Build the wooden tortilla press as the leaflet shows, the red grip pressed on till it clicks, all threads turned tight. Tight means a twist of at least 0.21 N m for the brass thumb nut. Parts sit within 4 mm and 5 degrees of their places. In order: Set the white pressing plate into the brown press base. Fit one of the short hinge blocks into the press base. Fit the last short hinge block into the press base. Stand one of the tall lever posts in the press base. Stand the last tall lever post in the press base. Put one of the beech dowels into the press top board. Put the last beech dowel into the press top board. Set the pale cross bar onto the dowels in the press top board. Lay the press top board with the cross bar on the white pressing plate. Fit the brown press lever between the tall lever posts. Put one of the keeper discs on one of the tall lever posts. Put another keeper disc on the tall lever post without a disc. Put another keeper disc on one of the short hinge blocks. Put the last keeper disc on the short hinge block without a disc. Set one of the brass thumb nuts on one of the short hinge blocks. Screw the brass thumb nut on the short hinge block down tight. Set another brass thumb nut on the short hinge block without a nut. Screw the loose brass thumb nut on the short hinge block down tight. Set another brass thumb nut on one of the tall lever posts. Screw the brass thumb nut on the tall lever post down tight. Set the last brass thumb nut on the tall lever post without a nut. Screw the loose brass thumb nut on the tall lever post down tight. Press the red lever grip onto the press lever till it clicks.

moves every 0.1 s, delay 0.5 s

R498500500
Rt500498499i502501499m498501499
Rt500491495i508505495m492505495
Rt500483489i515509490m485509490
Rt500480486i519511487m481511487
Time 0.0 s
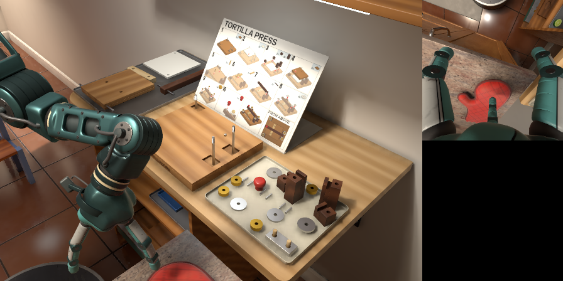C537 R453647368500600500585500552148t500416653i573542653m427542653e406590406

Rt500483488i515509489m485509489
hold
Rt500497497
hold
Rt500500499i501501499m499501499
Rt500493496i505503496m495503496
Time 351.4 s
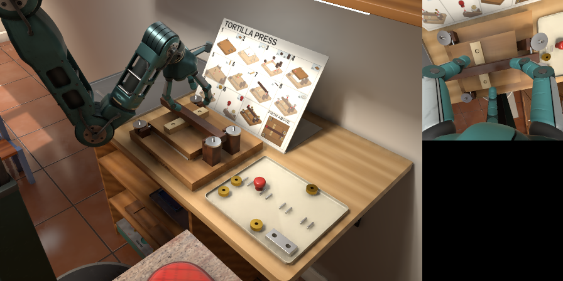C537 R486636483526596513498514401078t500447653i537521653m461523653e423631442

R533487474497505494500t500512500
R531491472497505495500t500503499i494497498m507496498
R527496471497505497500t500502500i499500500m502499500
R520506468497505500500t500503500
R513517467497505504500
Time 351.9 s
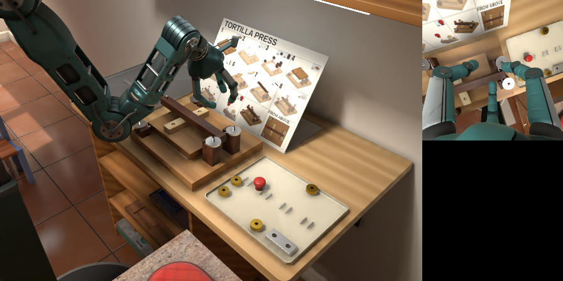C537 R506629472538592506491510401047t500463653i524514653m474515653e435627441

R503527468499504508500m499501500
R495533471500504510500
R489536473500504511500
R487536474501503511500
R485535475502503511500
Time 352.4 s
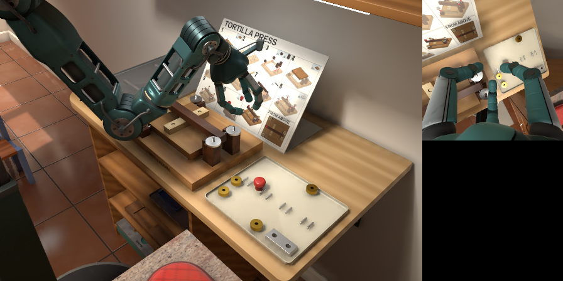C537 R521628457542591497483505402036t500472653i522513653m478513653e444623437

R483536475502503512500
R482534477502503511500
R482531479502503510500
R484527482502503509500
R486524484502503508500
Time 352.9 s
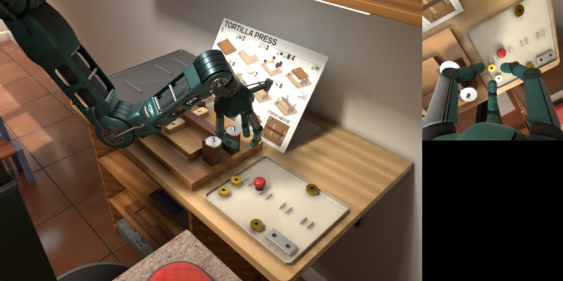C537 R517645443524597495476501403036t500474653i523513653m477513653e441624432

R488518488502502506500
R491512491501501504500
R495507494
R497504497500501501500
R498502498
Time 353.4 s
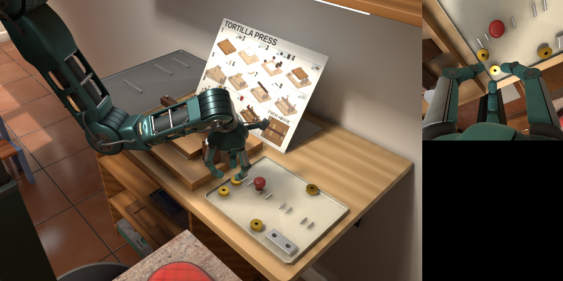C537 R508661433506600498471500404036t500474653i523513653m477513653e437626428

hold
R499501499
hold
hold
hold
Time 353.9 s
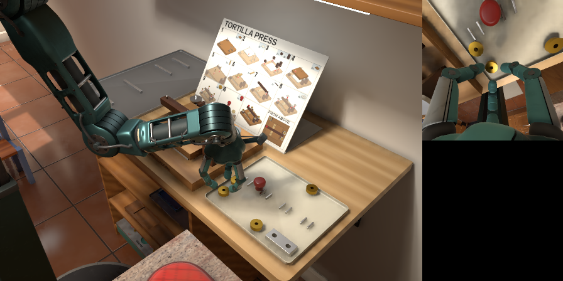C537 R505666430500600500469500405036t500474653i523513653m477513653e435627427

R498509500
R497518501501500501500
R497521501
R499517500
R499510499
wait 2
Rt500503500i497498500m503498500
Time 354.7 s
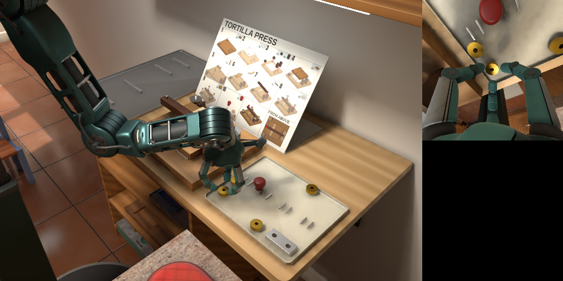C537 R505670430499600500469500405036t500474653i523513653m477513653e434627427

Rt500505500i495497500m505497500
Rt500505500
Rt500505500i495497500m505497500
Rt500505500i499500500m505497500
Rt500503499i496497498m504498498
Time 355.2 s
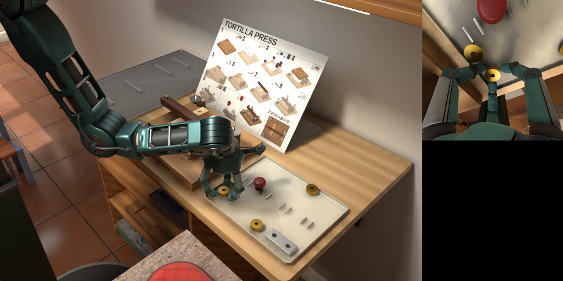C537 R505674431499600500469500405035t500474653i522513653m477513653e434627427

Rt500506496i491495495m509495495
Rt500510495i486492493m513493493
hold
hold
Ri488493494
hold
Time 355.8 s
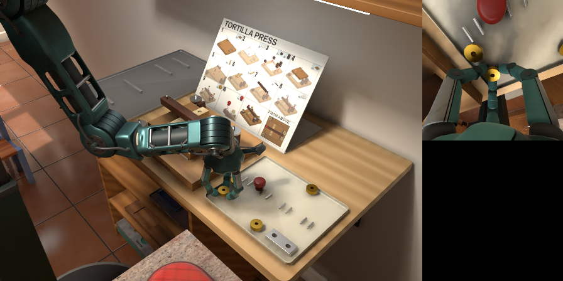C537 R505674431499600500469500405025t500479653i519511653m482510654e434627427

R499499499
R499493499
R500486500500499499500
R502481502
R506478505501498497500
R513472512503495494500
R519467518505493492500
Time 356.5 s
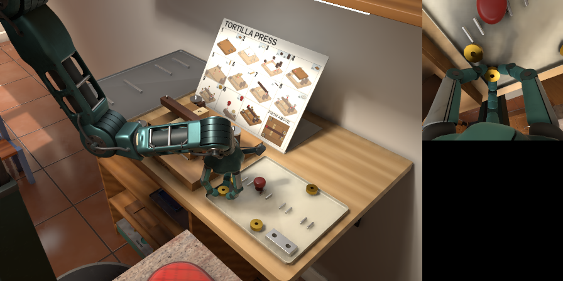C537 R505674431499600500469500405024t500480652i517510652m482510652e434627427

R522462522506492491500
R522461524506491490500
R520459526505491489500
R517459527505490489500
R513462531505490490500
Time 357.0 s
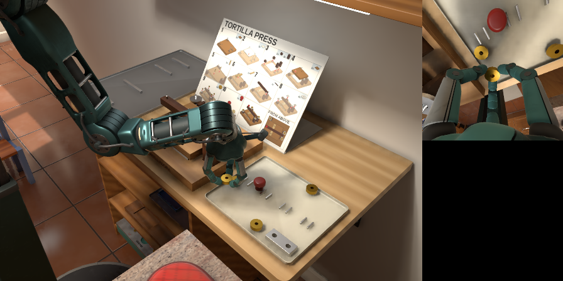C537 R508664434504600502473503404024t500480652i517510652m482510652e436626427

R510467536503490492500
R504478543500490495500
R498488549497490497500
R493493553496491497500
R490494553496492497500
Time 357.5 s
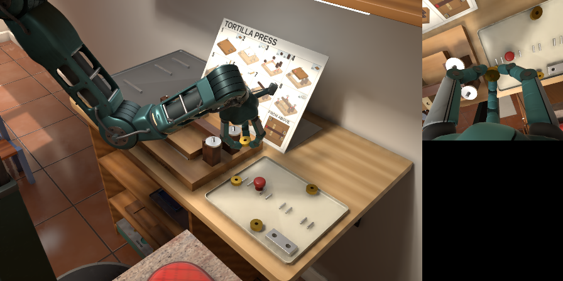C537 R520643447521597513490515402024t500480652i517510652m482510652e446621428

R486494551496492497500
R484494550497491498500
R481495548497491498500
R477499547497491500500
R471509542496490503500
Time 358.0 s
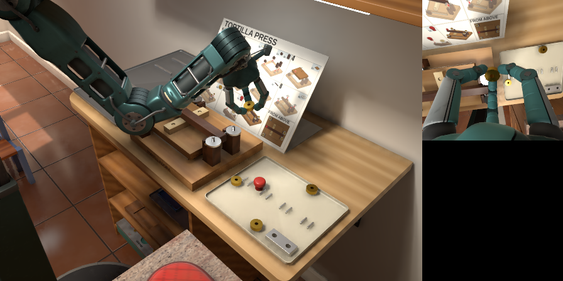C537 R522632471527595516509514401024t500480652i517510652m482510652e451618438

R466517536495490507500
R463523530495489509500
R462525527495489510500
R460526524494489510500
R459524521494489510500
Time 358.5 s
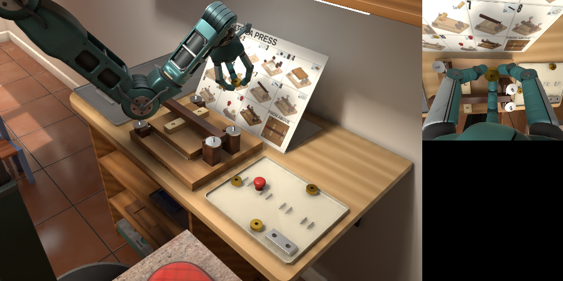C537 R514630497528595513524506403024t500480652i517510652m482510652e450617452

R462522518495490509500
R467520515495492507500
R479517508497495505500
R489515503
R496510500500499501500
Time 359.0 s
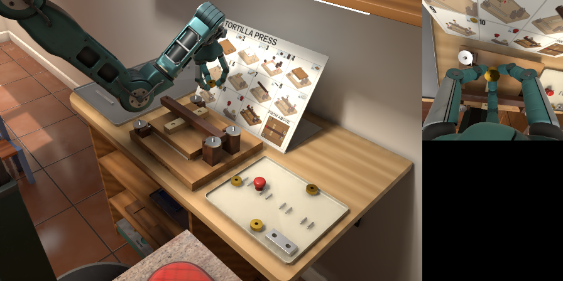C537 R495642514511599507542501409023t500480652i517510652m482510652e444618461

R498505499
hold
hold
hold
R502501505
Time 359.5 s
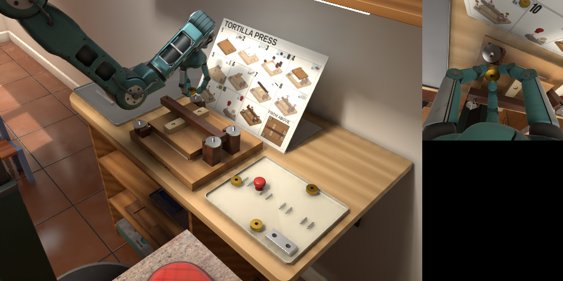C537 R482652520500600500553500415023t500480652i517510652m482510652e440619465

R506503511500500499500
R507503514
R505503512500500499500
R502504507500501499500
R499507501500502499500
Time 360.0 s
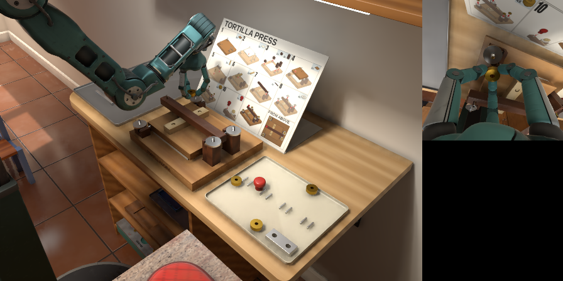C537 R481653520500600500553500415023t500480652i517510652m482510652e439620465

R498506498501505500500
R499503498501507500500
R499502499500510500500i489494495m513492493
R499502499500510500500
R499502499500511500500
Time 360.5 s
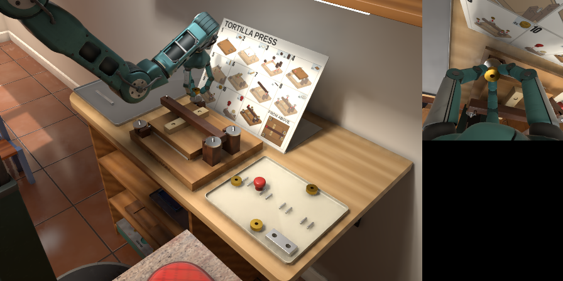C537 R485655526501600499553499415023t500480652i517510652m482510652e442617469

R499502498500511499500
R498502499501510499500
R499502499501510500500
R499501499500508500500
R499501499500506500500
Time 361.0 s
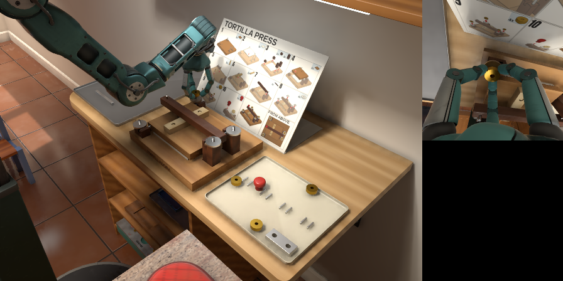C537 R485657526500600499541499409023t500480652i517510652m483510652e440618467

R499501499500504500500
hold
hold
Rt500507497i491495496m510494495
Rt500502499i497498499m503498499
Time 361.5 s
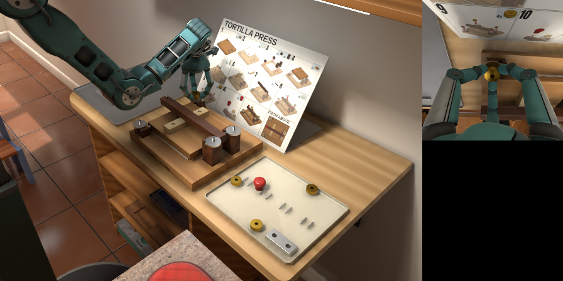C537 R485658526501600499524499403023t500480652i517510652m483510652e438620466

Rt500499500i501500500m499500500
Rt500499500i501501500
Rt500498500i502501500m499501500
Rm499501500
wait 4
R498499499
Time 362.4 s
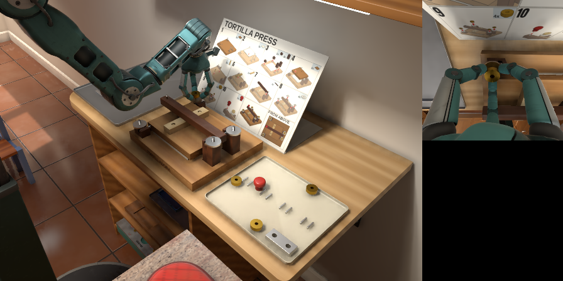C537 R485658526501600499521499402029t500477652i520511653m480511653e437620466

R498492498
R497486497t500499500
R493487493i501500500
R488493489
R486498488501500501500
R489499491
R493500494
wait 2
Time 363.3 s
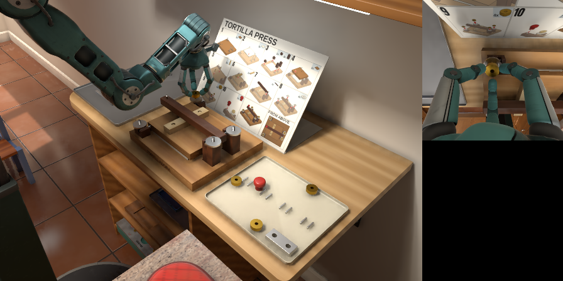C537 R484654525501600499521499402030t500476652i520512653m480512653e437620466

hold
Rt500511501i492496501m508496501
hold
Rt500512500i492496501m508496501
Rt500508499i491495499m509495499
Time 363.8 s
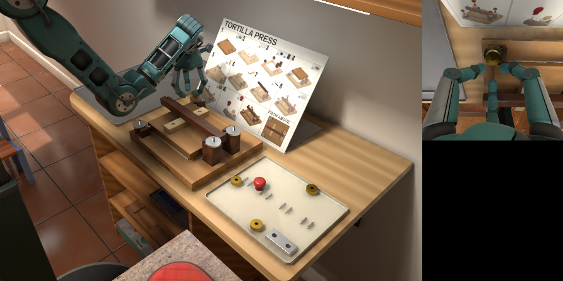C537 R480653522500600500521500402030t500476652i521512653m480512653e434623463

hold
hold
Rm502499499
hold
hold
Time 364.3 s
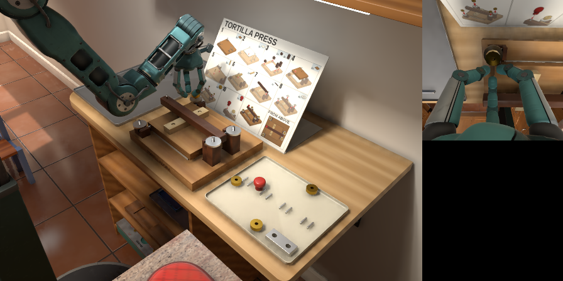C537 R480653522500600500521500402013t500487653i514508654m486508654e434623463

R495503502
R492505506
R492507512
R495506517
R503504518
R511504515500500500500
R516502510
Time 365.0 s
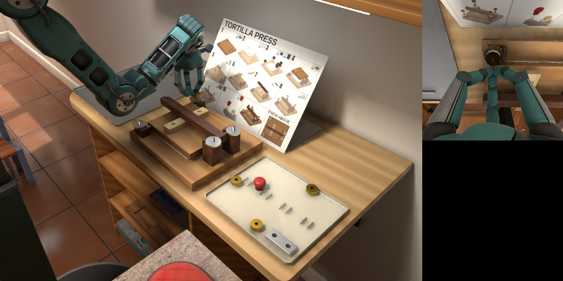C537 R479653522500600500521500402001t500491653i508505653m492505653e434623463

R517501505
R517501501
R516500498
R515500495
R515500491
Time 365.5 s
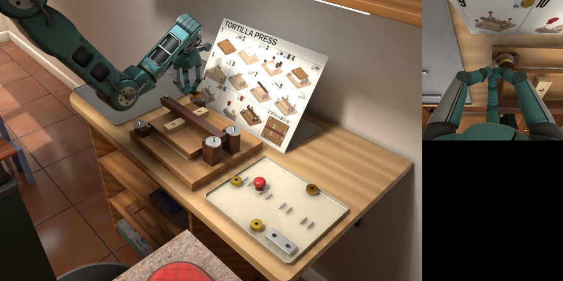C537 R479655530500600500521500402000t500491653i505503652m492505653e435621467

R513500484m499500500
R508501480
R501502480
R496502481
R492501483m499501501
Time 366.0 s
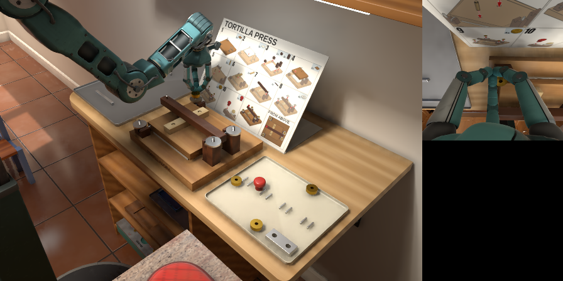C537 R486656533499600500521500402001t500491653i508504653m493504653e440617470

R491501484
R488501486
R484501488t500502499
R479501493
R477500500t500499500
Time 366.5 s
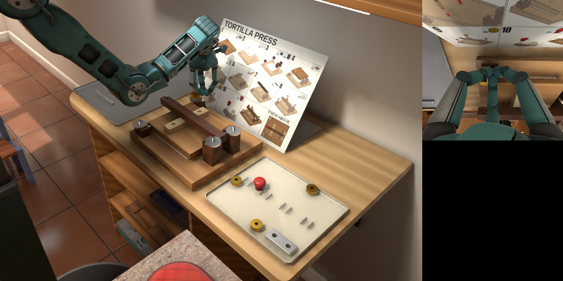C537 R491656525500600500520500402000t500491653i508505653m494503651e441618466

R480500507t500497501
R484501511
R489501514t500496502
R492501513t500496502
R494500514t500498501
